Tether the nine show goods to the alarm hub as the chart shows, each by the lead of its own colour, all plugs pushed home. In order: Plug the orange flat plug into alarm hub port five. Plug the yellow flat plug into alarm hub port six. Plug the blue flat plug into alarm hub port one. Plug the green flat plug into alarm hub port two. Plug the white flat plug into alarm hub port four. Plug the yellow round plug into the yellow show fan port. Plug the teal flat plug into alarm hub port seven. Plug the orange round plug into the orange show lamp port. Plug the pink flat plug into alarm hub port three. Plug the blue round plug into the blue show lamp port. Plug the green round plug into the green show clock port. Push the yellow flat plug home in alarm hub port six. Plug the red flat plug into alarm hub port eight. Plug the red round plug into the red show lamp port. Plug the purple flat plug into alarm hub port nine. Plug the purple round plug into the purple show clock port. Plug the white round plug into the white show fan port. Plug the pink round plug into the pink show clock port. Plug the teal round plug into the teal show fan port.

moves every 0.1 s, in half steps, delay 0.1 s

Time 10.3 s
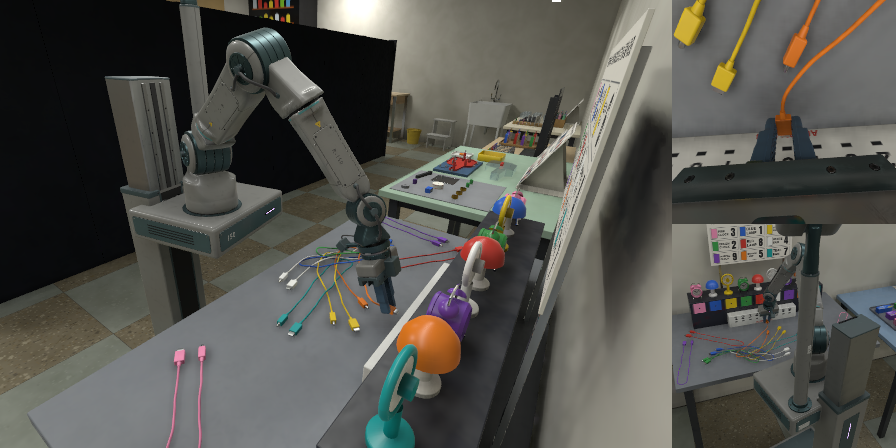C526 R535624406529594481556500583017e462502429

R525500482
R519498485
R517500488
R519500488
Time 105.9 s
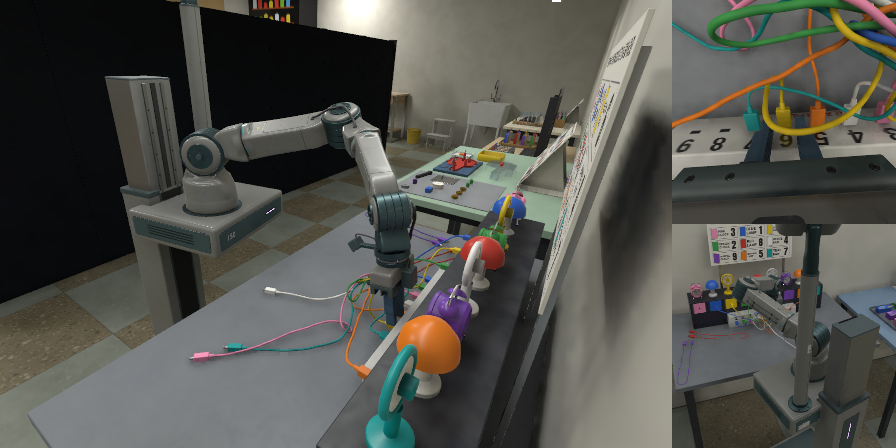C526 R534621393514598490556500583026e505538480

R500524500
R500512500
hold
hold
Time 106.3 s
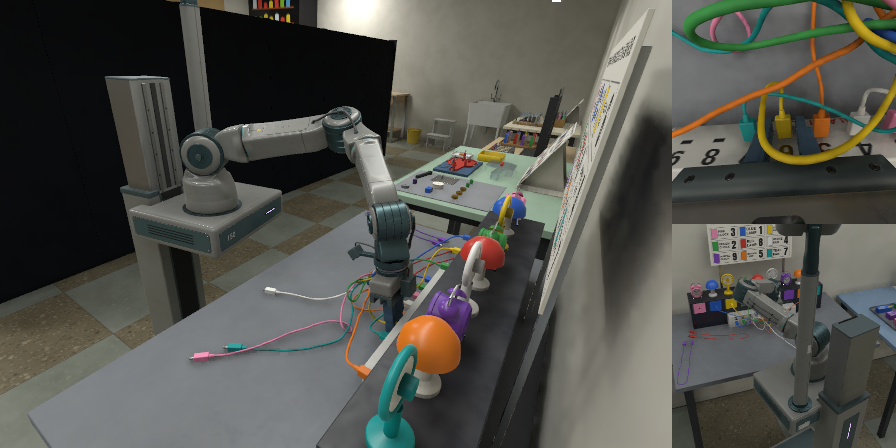C526 R534625393515598490556500583026e505539480

R500500500500500500474
hold
hold
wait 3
R504498496506502508500
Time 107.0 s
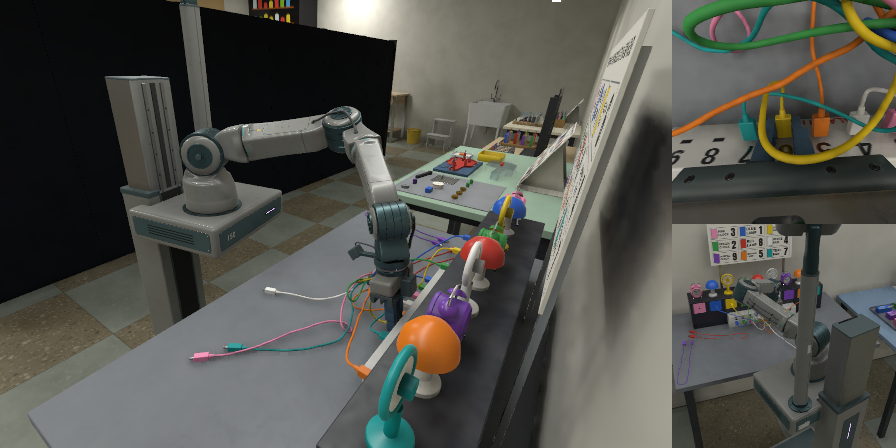C526 R534625393515598490556500583017e505539480

R508498494509504514500
R511498491507504510500
R511500491
hold
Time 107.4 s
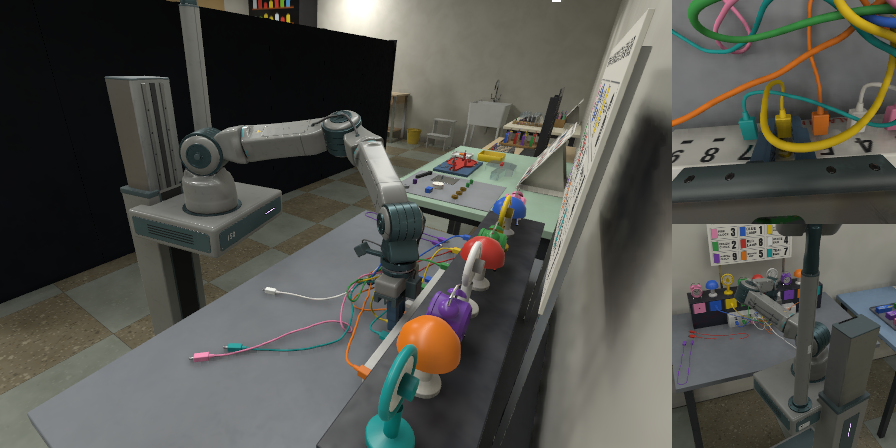C526 R535624393507600495558500582017e505541476

hold
R504500496
R497500500
R496500502
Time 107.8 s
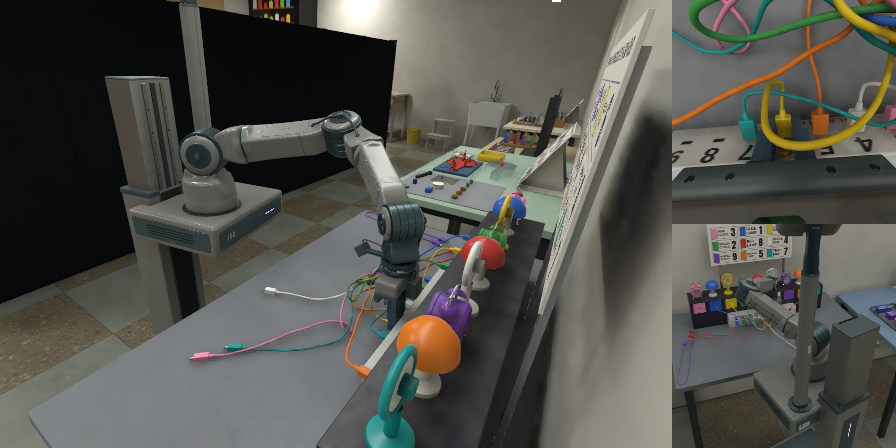C526 R535624393508600495558500582017e505541476

hold
hold
R497500500499500501515
R497500500499500501514
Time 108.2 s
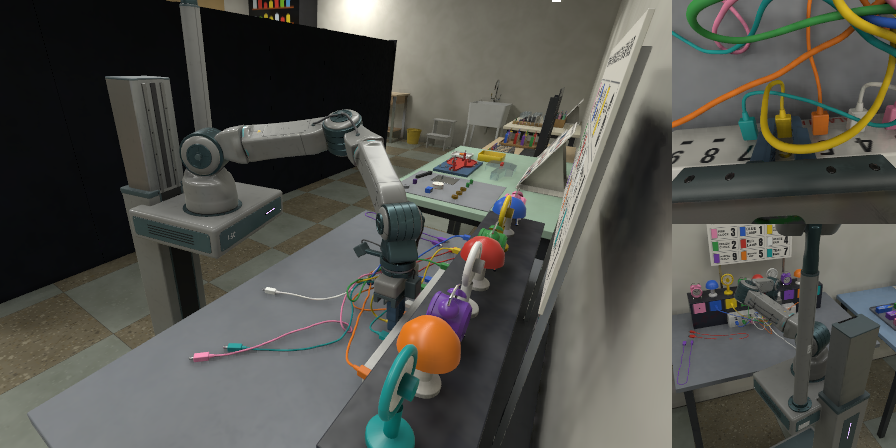C526 R534624393508600494558500582030e505541477

R499500501500500500500
hold
R500496500
R497476503
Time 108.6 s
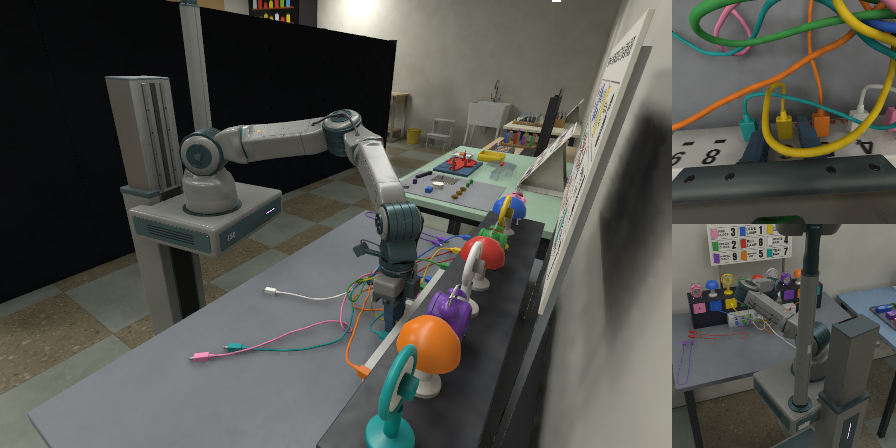C526 R534624393508600494558500582031e505541477

R493450504
R490418507e492458517
R488396510e488448522
R488386516
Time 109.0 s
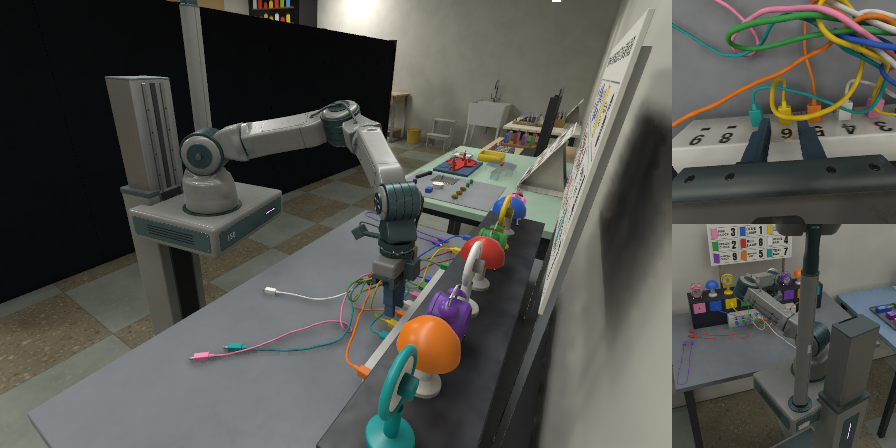C526 R532609395508599494558500582031e503532481

R494388527500496500500
R509410555497488497500
R529438585497478494500
R547466610496472493500
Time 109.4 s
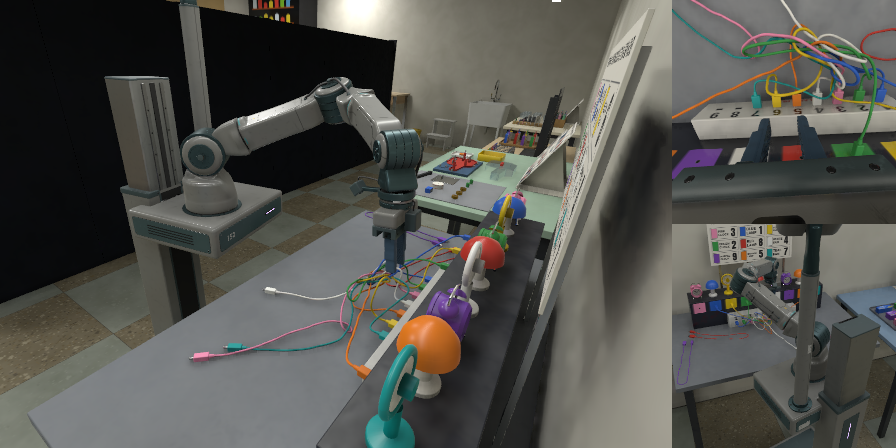C526 R534590406511599493551500586031e499520492

R556486616496468493500
R563498617497464492500e480490585
R568502614497462489500
R571504614497462489500
